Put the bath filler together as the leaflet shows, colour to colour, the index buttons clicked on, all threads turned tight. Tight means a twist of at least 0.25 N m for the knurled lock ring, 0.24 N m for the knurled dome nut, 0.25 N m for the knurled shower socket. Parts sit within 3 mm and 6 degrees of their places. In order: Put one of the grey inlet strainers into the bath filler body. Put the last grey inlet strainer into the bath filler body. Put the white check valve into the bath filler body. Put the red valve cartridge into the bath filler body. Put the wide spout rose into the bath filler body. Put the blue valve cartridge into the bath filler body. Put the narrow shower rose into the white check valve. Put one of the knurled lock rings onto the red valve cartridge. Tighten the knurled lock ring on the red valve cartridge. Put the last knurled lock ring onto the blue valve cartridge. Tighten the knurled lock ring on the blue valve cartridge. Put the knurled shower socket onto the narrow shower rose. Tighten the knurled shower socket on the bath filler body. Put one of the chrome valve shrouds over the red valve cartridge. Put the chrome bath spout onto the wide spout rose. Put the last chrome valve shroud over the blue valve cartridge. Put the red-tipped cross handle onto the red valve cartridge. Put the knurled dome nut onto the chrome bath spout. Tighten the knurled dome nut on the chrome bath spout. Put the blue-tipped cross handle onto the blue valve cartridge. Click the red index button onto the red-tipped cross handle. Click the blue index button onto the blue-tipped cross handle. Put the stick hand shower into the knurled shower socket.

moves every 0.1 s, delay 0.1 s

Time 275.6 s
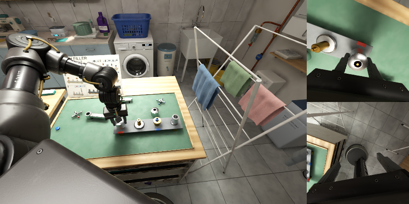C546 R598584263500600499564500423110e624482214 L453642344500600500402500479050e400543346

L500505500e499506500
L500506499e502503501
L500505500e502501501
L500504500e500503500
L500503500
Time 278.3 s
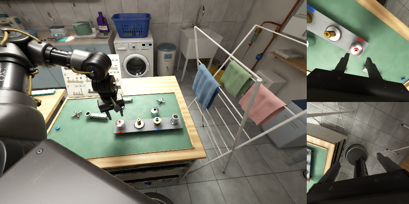C546 R598584263500600499564500423110e624482214 L450628346500600500409500458050e394537341

L493499504500480500500
L493500504500481500500
L493500503500481500500
L493500503501481500500
L493500503501481500500
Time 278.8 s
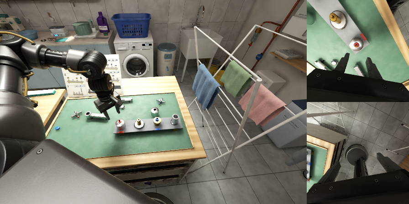C546 R598584263500600499564500423110e624482214 L446628348500600499430500429050e390538339

L492500503500481500500
L493501503500481500500e495498496
L493501503500481500500
L493500503500481501500
L493501503500481501500
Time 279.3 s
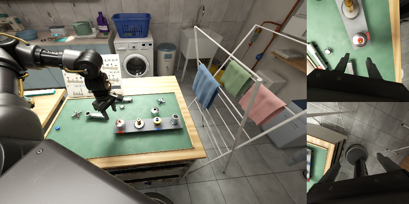C546 R598584263500600499564500423110e624482214 L442628349500600500459500409050e387538337

L493501503500481500500
L493501503500481500500
L493501503500481500500
L493502503500481500500
L493502503500481500500
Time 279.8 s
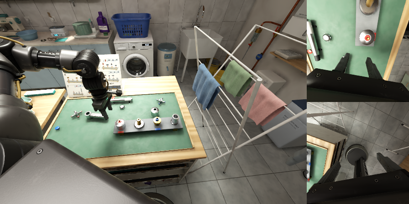C546 R598584263500600499564500423110e624482214 L438628351500600500493500400050e384540335

L493502503500481500500
L492502504500481500500
L492502504500481500500
L493502503501481500500e498499497
L493502503501481500500
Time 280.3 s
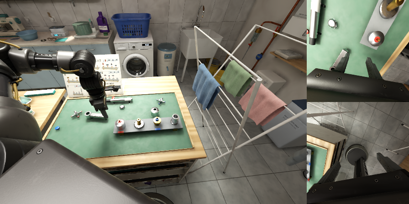C546 R598584263500600499564500423110e624482214 L434630353500600499529499404050e381542333

L493501503500481500500
L493502502500481500500
L493502503500481501500
L493503503500481501500
L493502503500481500500
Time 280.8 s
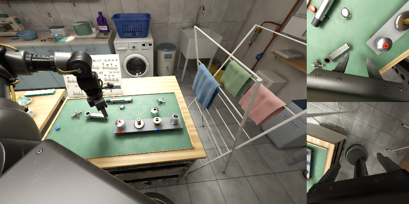C546 R598584263500600499564500423110e624482214 L430631355500600500561500420050e379542331

L493502503500481500500
L493502503500481500500
L493503503500481500500
L493503503500481500500
L493502503500481500500
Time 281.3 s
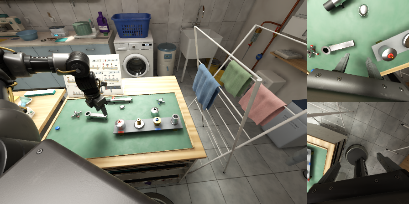C546 R598584263500600499564500423110e624482214 L427632356500600500584500447050e377544330

L493502503500481500500
L493503503500481500500
L493503503501481500500
L493503503501481500500e498499497
L493503503500481500500
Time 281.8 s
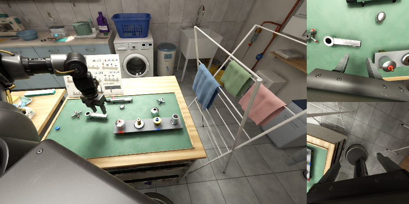C546 R598584263500600499564500423110e624482214 L423634358500600500598500479050e375546328

L493502504500481500500
L493502503500481500500
L493503503500481500500
L493504503500480501500
L493503503500480501500
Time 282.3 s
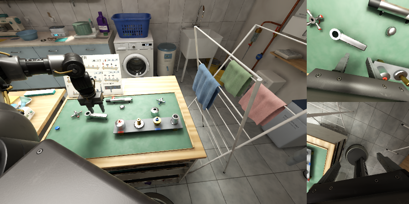C546 R598583263500600499564500423110e624482214 L419635360500600500599500515050e373546326

L493503503500481500500
L493503503500482500500
L493503503500481500500
L493503503500481500500
L493503503500481500500
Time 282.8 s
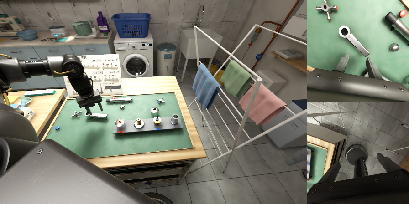C546 R598583263500600499564500423110e624482214 L415637362500600499587500549050e372548325

L493503503500481500500
L493504503500481500500
L494503503501485500500
L497501502501492500500
hold
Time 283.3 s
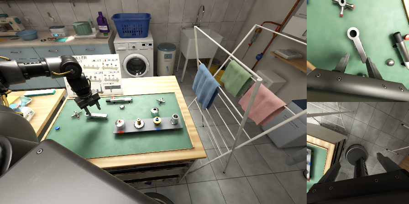C546 R598583263500600499564500423110e624482214 L412639363500600500567500575050e371549324

hold
L498501501500493501500
L495503502500485501500e502498501
L493504503500481500500e499498499
L492504503500481500500
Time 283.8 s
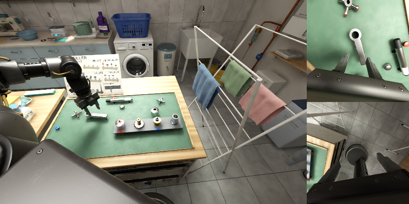C546 R598583263500600499564500423110e624482214 L411639364499600500556500583050e371549324

L491505503500481500500
L491505504500481500500
L491506504500483500500
L492506504500486500500
L493506503500490500500
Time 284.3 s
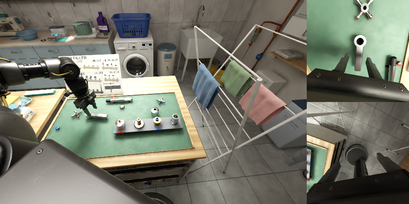C546 R598583263500600499564500423110e624482214 L406642366500600500525500597050e371550323

L494504502500492500500
L496502501
hold
hold
hold
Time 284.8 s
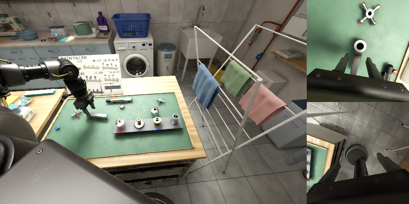C546 R598583263500600499564500423110e624482214 L404644367500600500514500599050e370551323

hold
L500506500500498500500
L500512501500496500500
L500516501
L501516501500498500500
L501514500
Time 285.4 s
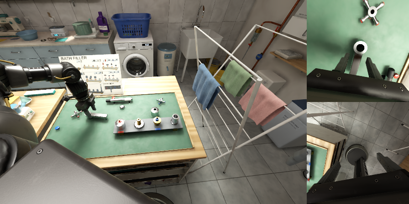C546 R598583263500600499564500423110e624482214 L404649367500600499510501600050e371552324

L500511499
L499508499
L499505500
L500503500
L501501500
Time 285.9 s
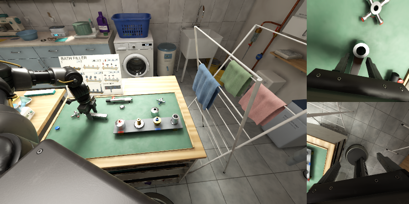C546 R598583263500600499564500423110e624482214 L404654367500600499509501600050e373553326

hold
L500499500500500500460
L500499500500500500460
L500500500501500500460
L500500500500500500460
L500500500500500500500
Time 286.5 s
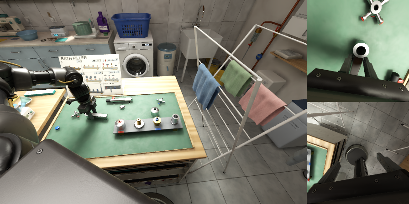C546 R598583263500600499564500423110e624482214 L404654367500600500509500600028e372553326

hold
hold
hold
L501489499
L504477498500501500500
L512470497500504500500
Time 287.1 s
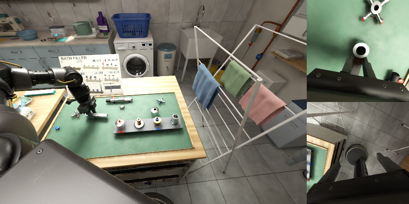C546 R598583263500600499564500423110e624482214 L404653367499600500509500600027e372553325

L520469493500508500500
L527469490500513500500
L531469489500517499500
L533469488499518499500
L534469488499518500500e513483512
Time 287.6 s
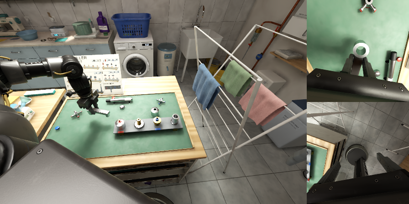C546 R598583263500600499564500423110e624482214 L414637363500600500527500596027e372549325

L533472488500518500500e516479513
L532474488500518500500e516476512
L532481487499518500500e516482513
L531488488499517500500e518486514
L531495488499517499500e519490514
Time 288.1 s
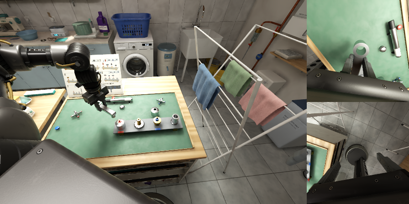C546 R598583263500600499564500423110e623482214 L432623357499600500557500582027e380539332

L533498488500518499500e523492516
L534499488500519499500e526494517
L534499487500519500500e527491517
L533500487500518500500
L533500487500518500500
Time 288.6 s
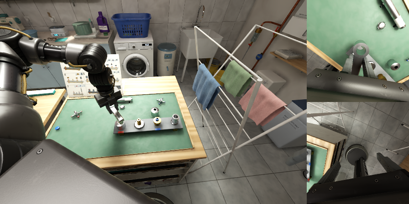C546 R598584263500600499564499423110e624482214 L449623350499600500581500559027e393534340

L533501488499518499500
L532501488499518499500
L532502488500518499500
L532502488500517500500e535496512
L530503488500515500500e535496510
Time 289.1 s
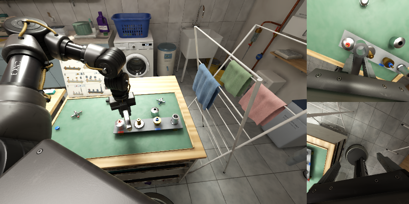C546 R598583263500600499564500423110e624482214 L466624344500600500596500529027e410533348

L527503489500512500500e532498508
L522505491499509500500e525502507
L515505494499505500500e517504505
L508503497e510500502
Le503498500
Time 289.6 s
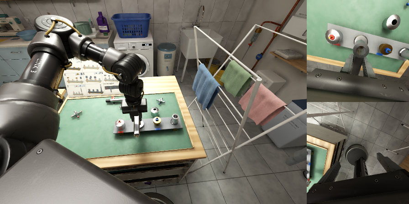C546 R598584263500600499564500423110e623482214 L479626339499600500600501509027e426533353

hold
hold
hold
hold
hold
L500501500
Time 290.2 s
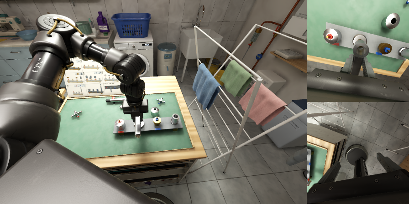C546 R598583263500600499564500423110e623482213 L480626339499600500600501509027e427532352

L500503500
L500504500
L500503500
L500502500
L500502499
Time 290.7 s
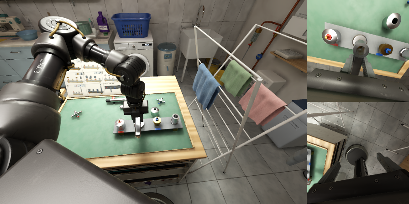C546 R598583263500600499564500423110e623482213 L480628339499600500600501509027e427533353

L500502499
L500503499
L500503500
L500504500
L500505500
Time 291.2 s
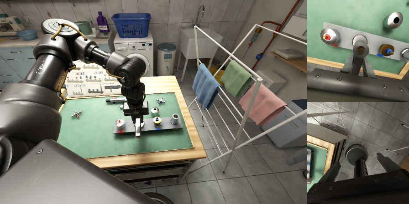C546 R598583263500600499564500423110e623482213 L480630339499600500600501509027e427535353

L499505499
L499505499
L500505500
L500505500
L500504500
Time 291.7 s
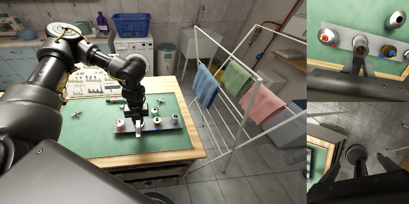C546 R598583263500600499564500423110e624482213 L480634339499600500600501509027e428538354

L500504499
L500505499
L500505500
L500504500
L500504500
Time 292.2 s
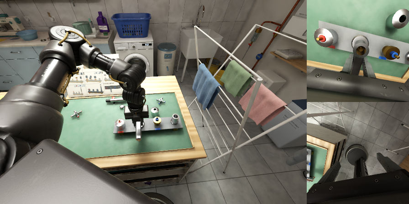C546 R598583263500600499564500423110e623482213 L480637339499600500600501509027e428540354

L500505499
L500505499
L500504499
L500504500
L500505500
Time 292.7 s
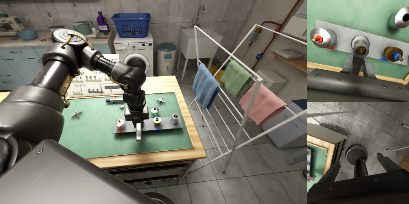C546 R598583263500600499564500423110e623482213 L480640339499600500600501509027e429542355

L500504500
L500502500
L500501500
L500500499
hold
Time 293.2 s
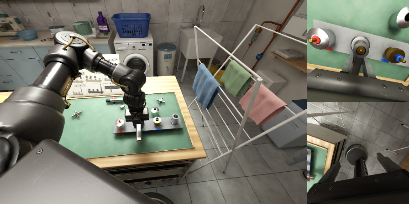C546 R598583263500600499564500423110e624482214 L480642339500600500600500509027e429544355

hold
hold
L500501500500501500510
L500501500500500500508
L500501500499500500500
L500500500
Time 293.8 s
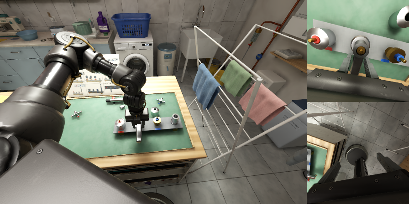C546 R598583263500600499564500423110e623482214 L480642339500600500600500509036e429544355

L500493500
L500480500
L501472501
L502472503e499477496
L506477510500500500539
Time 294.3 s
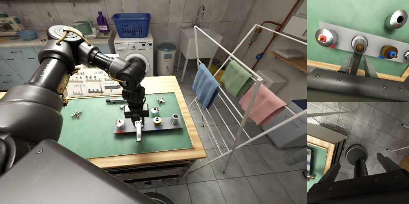C546 R598583263500600499564500423110e624482214 L480634339500600500600500509035e428540354

L512484518
L517491527
L523495537500499500500
L526498541
L525502540e527499502
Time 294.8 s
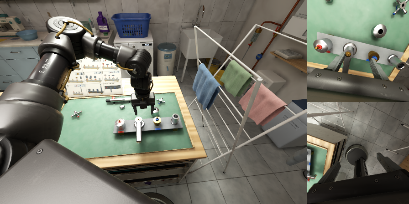C546 R598583263500600499564500423110e624482214 L489627353500600499600500509074e432534354

L522508536e527503502
L519516530501499500500
L515524525
L514528523
L511527519
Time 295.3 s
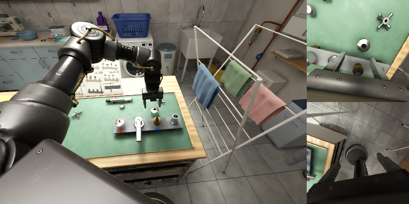C546 R598583263500600500564500423110e623482214 L499635370499600499599501510074e445538355

L508522513
L505514508
hold
hold
hold
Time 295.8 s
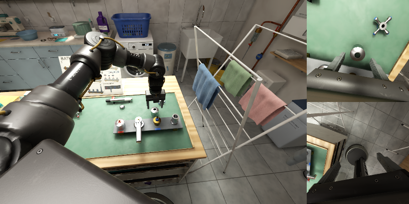C546 R598583263500600499564500423110e623482214 L502643375500600500599501510074e452545355

hold
hold
L500507500
L499514500
L498518499
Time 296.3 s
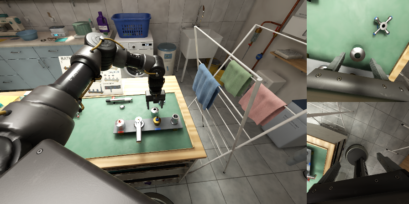C546 R598583263500600499564500423110e623482214 L502645375500600500599500510074e452545355

L499518500
L500517500
L500514500
L499510500
L500506500
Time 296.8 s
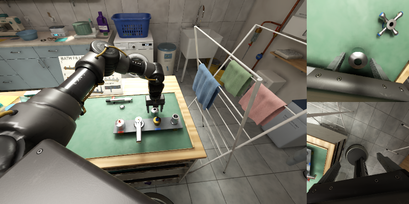C546 R598583263500600499564500423110e623482214 L502653375500600500599500510074e453552355

hold
L500501499
L500500500500499500460
L500500500500499500460
L500500500500500500460
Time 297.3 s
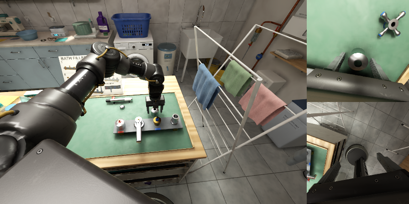C546 R598583263500600499564500423110e623482214 L502654375500600500599500511071e453553355

L500500499500501500460
L499500500500500500460
L499500500500500500490
L500500500500500500490
L500500500500500500490
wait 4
L500489499
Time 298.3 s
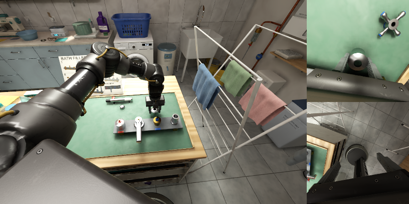C546 R598583263500600499564500423110e623482214 L502654375500600500599500511051e453553355

L500477497
L501466492
L502461487e493471499
L502457484e492469498
L502459482e493472497
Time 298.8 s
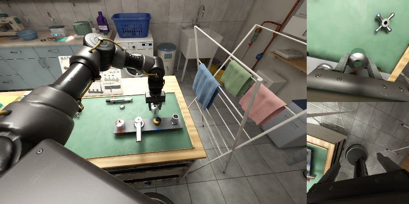C546 R598583263500600499564500423110e624482214 L502642371500600500599500511051e450544355

L502466482499500500500e494478497
L502473483e496482497
L502483481e498488498
L502492477
L504498473
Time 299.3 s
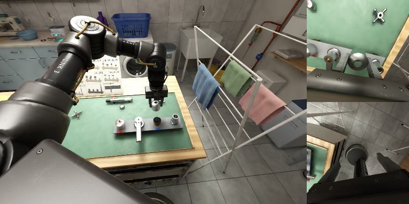C546 R598583263500600499564500423110e624482214 L503626362500600500599500511051e447533354

L504503472
L503506477
L502506484
L501503491
hold
